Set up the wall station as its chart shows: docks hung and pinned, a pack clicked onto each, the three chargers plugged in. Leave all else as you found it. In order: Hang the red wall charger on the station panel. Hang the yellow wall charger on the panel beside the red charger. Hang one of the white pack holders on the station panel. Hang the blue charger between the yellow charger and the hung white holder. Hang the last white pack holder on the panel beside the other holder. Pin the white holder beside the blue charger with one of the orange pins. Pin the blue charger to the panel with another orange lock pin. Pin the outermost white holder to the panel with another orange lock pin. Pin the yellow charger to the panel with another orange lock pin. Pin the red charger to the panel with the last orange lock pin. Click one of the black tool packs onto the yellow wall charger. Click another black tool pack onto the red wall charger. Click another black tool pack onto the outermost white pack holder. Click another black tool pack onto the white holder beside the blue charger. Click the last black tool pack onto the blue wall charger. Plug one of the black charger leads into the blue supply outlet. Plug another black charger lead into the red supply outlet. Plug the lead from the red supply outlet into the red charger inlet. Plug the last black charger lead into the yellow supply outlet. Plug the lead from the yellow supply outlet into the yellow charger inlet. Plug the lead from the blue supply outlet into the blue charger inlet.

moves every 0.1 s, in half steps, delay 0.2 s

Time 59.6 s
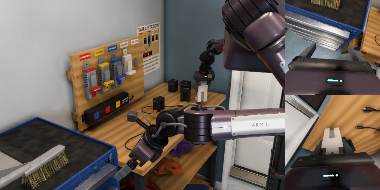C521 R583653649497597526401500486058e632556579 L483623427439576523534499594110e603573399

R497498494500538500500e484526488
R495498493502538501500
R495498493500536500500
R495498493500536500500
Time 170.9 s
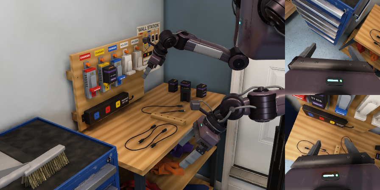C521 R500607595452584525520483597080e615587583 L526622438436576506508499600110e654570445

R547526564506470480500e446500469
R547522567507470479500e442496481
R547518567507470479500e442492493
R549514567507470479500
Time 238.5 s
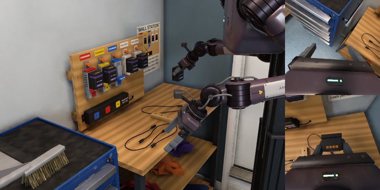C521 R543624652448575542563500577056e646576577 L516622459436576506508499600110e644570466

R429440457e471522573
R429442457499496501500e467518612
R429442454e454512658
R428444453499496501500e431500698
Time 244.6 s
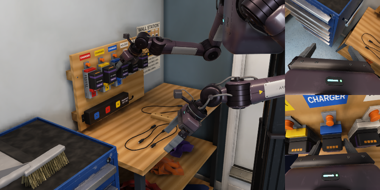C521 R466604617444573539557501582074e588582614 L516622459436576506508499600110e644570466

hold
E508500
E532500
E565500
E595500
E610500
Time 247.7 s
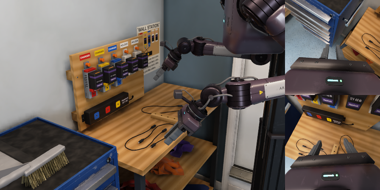C521 R515616606437576512518499598074e639581582 L516622459435576506508499600023e644570466

R529526502500490498500e501500510
R517514504
R511508505500498500500
hold
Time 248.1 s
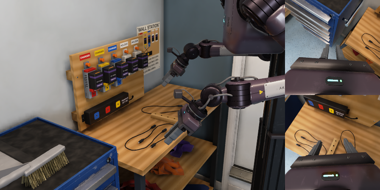C521 R523623605437577507509499600074e647576582 L516622459435576506508499600023e644570466

hold
hold
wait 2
R499498510 L508506511
L510506513
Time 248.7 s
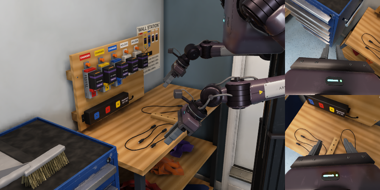C521 R524623604437577506508499600074e648575582 L516622459435576506508499600023e644570466

hold
hold
R501500508
hold
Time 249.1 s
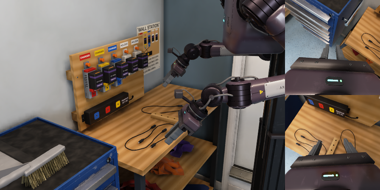C521 R523623605437577506508499600074e648575582 L517622460435576506508499600023e645570466

B500500499
B500502493
B500504484
B500507475
B500509466
B501511457
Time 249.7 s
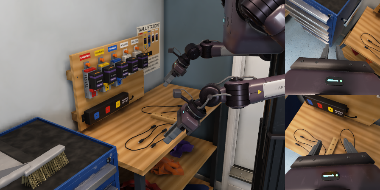C521 R525623606437577508511499599074e649575580 L515622461436576507510499599023e643570465

B501513449
B501515443
B501517437
L506504506 B502518431
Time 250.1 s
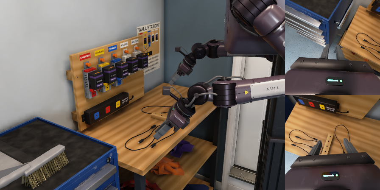C521 R535623612439577516523499597074e654575571 L507622470437576516523499597023e634570457

B502519426
B502520423
B502521422
B502521421
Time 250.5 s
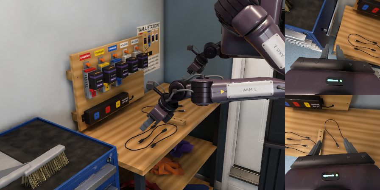C521 R553623619443577528543499590074e661575554 L495622486442576528542499591023e617570447

B501519422
R482500497 L482508500 B501519422
L473510495 B502520424
R484500496 B502521427
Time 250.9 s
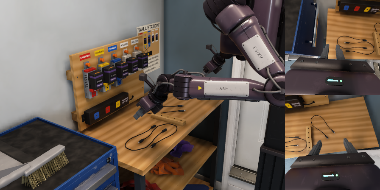C521 R579623624451577541564500577074e663576535 L491621508449576542563500577023e593572441

R497500497 B502519432
L507496500 B502517437
R510500500499500502500 B501514444
B500512451
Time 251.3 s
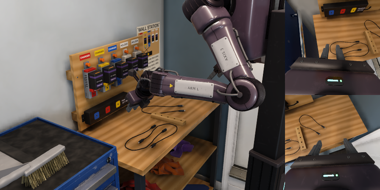C521 R594623621462577551579498561074e661577516 L483623528461576552579499561023e570573440

B500511458
B501509467
B501506476
B500504485
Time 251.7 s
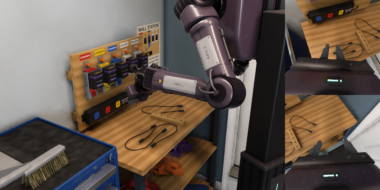C521 R610623618470577556588499548074e658577504 L485623543469576557588499548023e556573443

R504500502
hold
hold
hold
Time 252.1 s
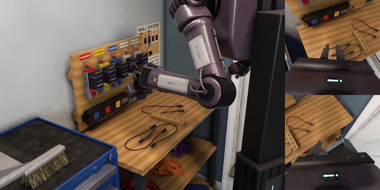C521 R613623616473577557590499543074e656577500 L485623548472576559590499544023e552573444

hold
L501504503500504500500
L506512507503510499500
L509522515504520500500
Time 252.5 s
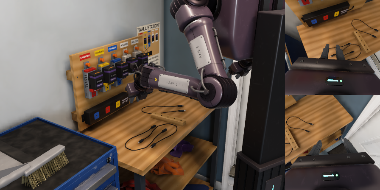C521 R614623616473577557590499543074e656577500 L486623548472576559590499544023e552573444

L511530520506528500500
L514536523507532499500
L515536526507534499500
L517538527509534499500
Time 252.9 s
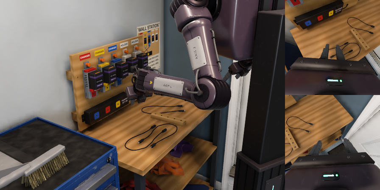C521 R614623616473577557590499543074e656577500 L488627551481574564595498531023e546575444

L518538525509534499500
L519536523507534499500
L516536524507534499500
L516538524509534499500
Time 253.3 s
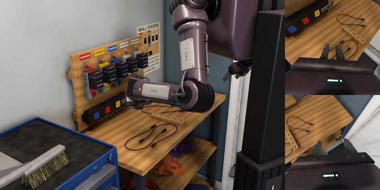C521 R614623616473577557590499543074e656577500 L491636557499570571600496505023e535578447

L517538522508534501500
L518538520506534500500
L519536521507536499500
L517536522507534499500
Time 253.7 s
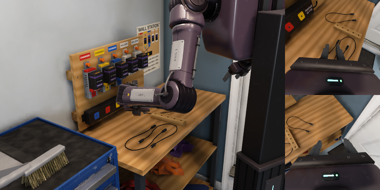C521 R614623616473577557590499543074e656577500 L494645563518566573598496479023e523580453

L516536520506534500500
L516534518506532500500
L514528514506526500500
L512522512504522500500
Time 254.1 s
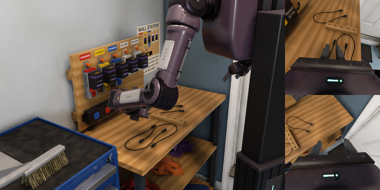C521 R614623616473577557590499543074e656577500 L498653568538562569589498454023e511581464

L510518508503518499500
L507510505502512501500
L504506502502506501500
hold
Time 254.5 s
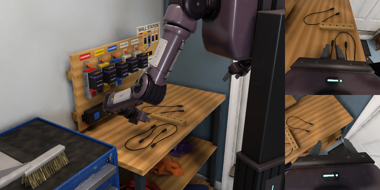C521 R614623616473577557590499543074e656577500 L500659571550559564579499439023e503581475

hold
hold
hold
L502498501
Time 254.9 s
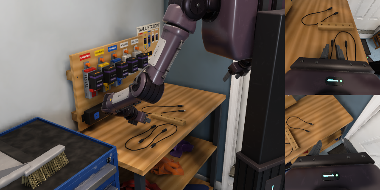C521 R614623616473577557590499543074e656577500 L500660571551559563577500437023e502581477

L499496502
L498496499
hold
L501498498
hold
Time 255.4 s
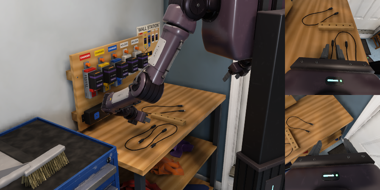C521 R614623616473577557590499543074e656577500 L500660571551559563577500437023e502581477

hold
L502506501
L504516502
L506530502
L504542502
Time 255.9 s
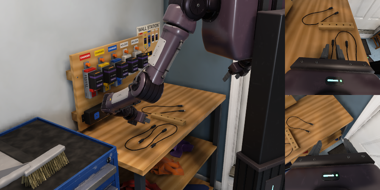C521 R614623616473577557590499543074e656577500 L500661572551559563577500437023e502581477

L503544503
L507540505
L510528508
L514516512
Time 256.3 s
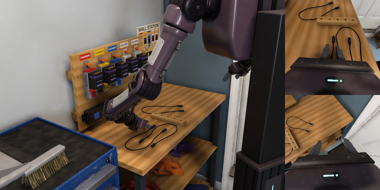C521 R614623616473577557590499543074e656577500 L500670573551558563577500437023e501581484

L518506518
L521500522
L522498524
L522498524
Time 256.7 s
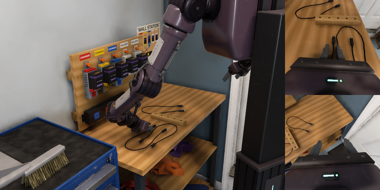C521 R614623616473577557590499543074e656577500 L504673576551559563577500437023e502582490

L518500518
L512498512
L507498505
hold
